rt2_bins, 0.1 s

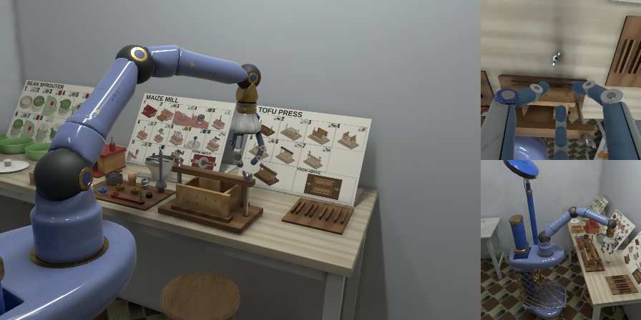R 597 -106 998, -1 0 -100, -33 -94 0, 41, tips 0 -29 147, 25 14 147, -24 14 146. Base. Camera -423 -722 1363, 81 50 -29, 53 -84 4

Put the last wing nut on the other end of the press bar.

0 132 131 109 128 128 130 182 128 128 128 128 128 128 128 128 128 128 128 128
